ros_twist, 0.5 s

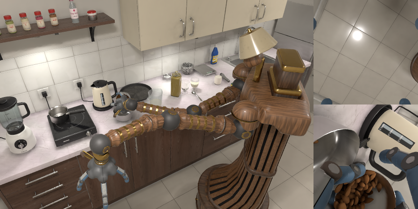R 962 21 131, 63 -60 -50, 15 -54 83, 73, tips 0 -14 179, 44 0 186, 5 78 186, -79 -7 185. L 715 765 226, 13 -4 -99, 50 -86 10, 195, tips 0 110 179, 110 0 179, 0 -110 179, -110 0 179. Camera 267 1360 1174, 23 -78 -58, -96 -27 -2

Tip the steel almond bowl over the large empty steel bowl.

right_twist: {linear: {x: -0.001, y: 0.015, z: -0.007}, angular: {x: -0.57, y: -0.05, z: 0.08}}
right_gripper: {position: 0.058}
right_thumb: {thumb_x: 0.000, thumb_y: 0.000, thumb_z: 0.000}
right_index: {index_x: 0.000, index_y: 0.000, index_z: 0.000}
right_middle: {middle_x: 0.000, middle_y: 0.000, middle_z: 0.000}
right_ring: {ring_x: 0.000, ring_y: 0.000, ring_z: 0.000}
left_twist: {linear: {x: 0.001, y: -0.001, z: 0.000}, angular: {x: 0.00, y: 0.00, z: 0.00}}
left_gripper: {position: 0.195}
left_thumb: {thumb_x: 0.000, thumb_y: 0.000, thumb_z: 0.000}
left_index: {index_x: 0.000, index_y: 0.000, index_z: 0.000}
left_middle: {middle_x: 0.000, middle_y: 0.000, middle_z: 0.000}
left_ring: {ring_x: 0.000, ring_y: 0.000, ring_z: 0.000}
